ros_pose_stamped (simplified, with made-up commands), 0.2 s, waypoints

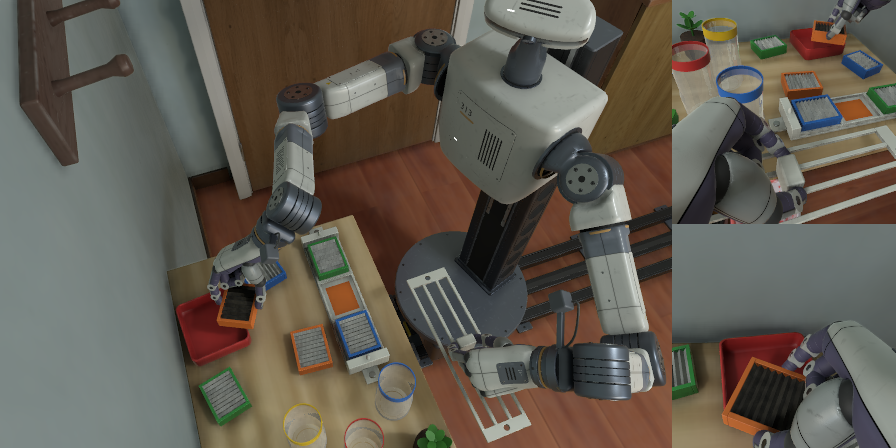R 733 0 91, 30 32 -90, 73 -69 0, 39, tips 15 9 124, 15 82 125, 6 45 63, -10 42 56, -22 42 51. L 471 315 123, -19 -61 -77, -96 29 0, 15, tips 15 -27 124, 15 -67 125, 6 -45 63, -10 -43 56, -22 -42 51. Base. Camera 822 470 989, -31 -46 -83, -81 59 -3
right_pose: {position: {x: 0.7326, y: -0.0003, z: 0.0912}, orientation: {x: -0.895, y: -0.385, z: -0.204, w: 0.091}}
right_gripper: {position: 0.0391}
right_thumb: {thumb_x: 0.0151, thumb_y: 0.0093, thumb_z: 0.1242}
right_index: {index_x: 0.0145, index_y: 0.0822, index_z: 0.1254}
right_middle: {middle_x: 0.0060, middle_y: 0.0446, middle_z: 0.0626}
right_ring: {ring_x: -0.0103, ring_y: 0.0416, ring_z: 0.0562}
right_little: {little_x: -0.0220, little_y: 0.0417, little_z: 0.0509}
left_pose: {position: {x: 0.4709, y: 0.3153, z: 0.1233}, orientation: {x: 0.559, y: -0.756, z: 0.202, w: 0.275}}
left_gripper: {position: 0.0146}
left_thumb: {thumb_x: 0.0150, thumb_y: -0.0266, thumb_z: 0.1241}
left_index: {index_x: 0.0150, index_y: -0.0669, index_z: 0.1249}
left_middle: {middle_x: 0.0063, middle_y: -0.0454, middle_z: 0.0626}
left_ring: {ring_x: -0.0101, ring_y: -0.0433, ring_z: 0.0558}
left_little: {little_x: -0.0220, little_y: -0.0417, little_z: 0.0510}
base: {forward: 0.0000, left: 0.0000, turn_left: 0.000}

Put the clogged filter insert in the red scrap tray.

right_pose: {position: {x: 0.7756, y: -0.0184, z: 0.0882}, orientation: {x: -0.916, y: -0.334, z: -0.209, w: 0.079}}
right_gripper: {position: 0.0240}
right_thumb: {thumb_x: 0.0151, thumb_y: 0.0253, thumb_z: 0.1233}
right_index: {index_x: 0.0161, index_y: 0.0658, index_z: 0.1236}
right_middle: {middle_x: 0.0060, middle_y: 0.0446, middle_z: 0.0625}
right_ring: {ring_x: -0.0103, ring_y: 0.0436, ring_z: 0.0553}
right_little: {little_x: -0.0217, little_y: 0.0419, little_z: 0.0506}
left_pose: {position: {x: 0.4708, y: 0.3155, z: 0.1233}, orientation: {x: 0.558, y: -0.756, z: 0.203, w: 0.276}}
left_gripper: {position: 0.0000}
left_thumb: {thumb_x: 0.0157, thumb_y: -0.0386, thumb_z: 0.1212}
left_index: {index_x: 0.0167, index_y: -0.0551, index_z: 0.1219}
left_ring: {ring_x: -0.0102, ring_y: -0.0435, ring_z: 0.0556}
left_little: {little_x: -0.0213, little_y: -0.0410, little_z: 0.0508}
